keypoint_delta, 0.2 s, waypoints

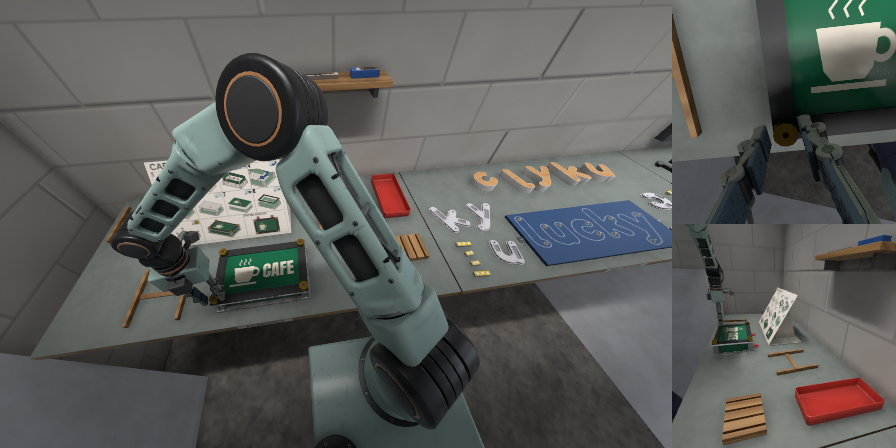R -343 601 239, 1 100 -1, 95 -1 31, 33. Base. Head -8 50. Camera 689, 0 77 64, 100 0 0

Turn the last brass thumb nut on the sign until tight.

R501500499512501480487501521 B500500500 E504498
